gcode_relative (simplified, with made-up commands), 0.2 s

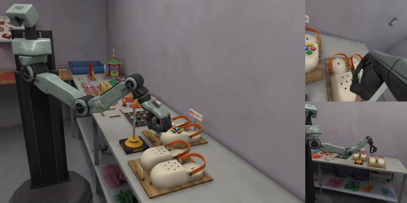R 688 524 173, 0 -1 -100, 70 71 -1, 4, tips 23 39 129, 25 69 131, 8 54 78, -13 50 69. Base. Camera 1582 91 667, -86 38 -33, 39 92 4

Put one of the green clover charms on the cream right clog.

G91 G1 X10.5 Y0.9 Z-38.8 A0.0 B0.0 C0.0 S0.0
